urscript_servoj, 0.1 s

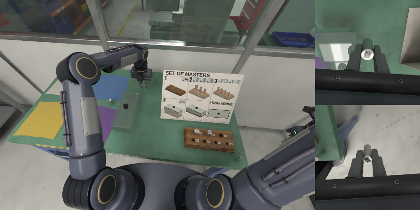R joints 14 21 -48 95 7 53 -61, 302 -557 1001, 0 0 -100, 0 -100 0, 15. L joints -2 53 14 64 -33 71 16, 603 141 995, 0 0 -100, -14 -99 0, 21. Torso joints 574. Base. Head 5 54. Camera 46 5 1578, 58 5 -81, 9 -100 0
servoj([0.2482, 0.3666, -0.8401, 1.6572, 0.1134, 0.9337, -1.0621]) # right
rq_move(221) # right
servoj([-0.0358, 0.9227, 0.2507, 1.1234, -0.5815, 1.2382, 0.2845]) # left
rq_move(207) # left
set_torso([0.574])
set_base([0.000, 0.000, 0.0000])
set_head([0.0860, 0.9437])

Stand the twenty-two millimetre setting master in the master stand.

rq_move(238) # right
servoj([-0.0270, 0.7960, 0.2538, 1.3635, -0.5791, 1.1532, 0.3211]) # left
rq_move(232) # left
set_base([0.000, 0.000, 0.0001])
set_head([0.0831, 0.9428])
